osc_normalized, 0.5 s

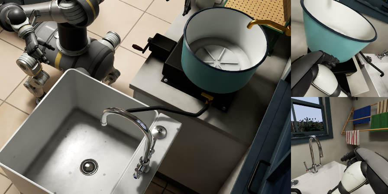R 280 -485 591, 79 17 -59, 41 -86 30, 61, tips 13 -11 103, 13 89 104, 5 37 63, -8 34 56, -18 33 50. L 578 60 568, -21 -84 -50, -94 3 35, 81, tips 13 10 103, 18 -89 104, 3 -89 105, -11 -90 102, -24 -88 86. Camera 992 -1266 1896, -19 52 -84, 88 47 9

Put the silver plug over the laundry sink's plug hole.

[0.244, -0.136, -0.042, -0.099, -0.092, 0.092, -0.51, 0.000, 0.000, 0.000, 0.000, 0.000, 0.000, 0.000, 0.000, 0.000, 0.000, 0.000, 0.000, 0.000, 0.000, 0.000, 0.000, 0.000, 0.000, 0.000, 0.000, 0.000, -1.00, 0.000, 0.000, 0.000, 0.000, 0.000, 0.000, 0.000, 0.000, 0.000, 0.000, 0.000, 0.000, 0.000, 0.000, 0.000]
